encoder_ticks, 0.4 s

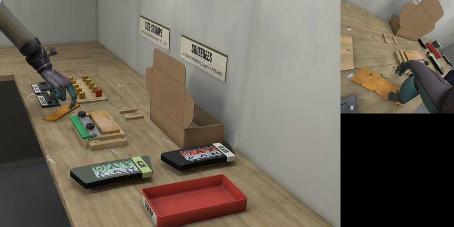R joints 1 36 41 111 -82 54 120, 508 166 48, 1 0 -100, 88 -47 1, 56, tips 15 11 124, 24 82 125, 6 83 125, -10 41 66, -22 39 60. Torso joints 605. Base. Camera 676 -1388 631, 14 92 -37, 99 -14 4
2063,2461,2511,3311,1114,2658,3409,56,15,11,124,24,82,125,6,83,125,-10,41,66,-22,39,60,605,0,0,2048

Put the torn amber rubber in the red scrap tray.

2018,2476,2514,3292,1124,2692,3421,57,14,11,124,24,82,126,6,83,125,-10,41,65,-21,39,60,605,0,0,2048
